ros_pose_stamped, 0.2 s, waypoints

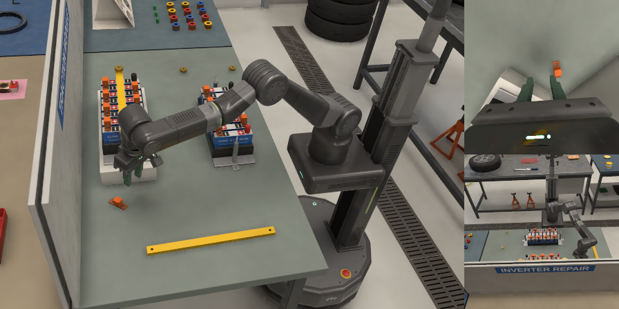R 775 177 87, 9 -8 -99, 72 70 1, 34. Base. Camera 765 1121 1067, -21 -70 -68, -97 21 8
pose: {position: {x: 0.7750, y: 0.1770, z: 0.0866}, orientation: {x: 0.389, y: 0.919, z: -0.021, w: 0.058}}
gripper: {position: 0.0338}
base: {forward: 0.0000, left: 0.0000, turn_left: 0.000}

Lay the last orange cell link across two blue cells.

pose: {position: {x: 0.8132, y: 0.1953, z: 0.0640}, orientation: {x: 0.357, y: 0.932, z: -0.023, w: 0.063}}
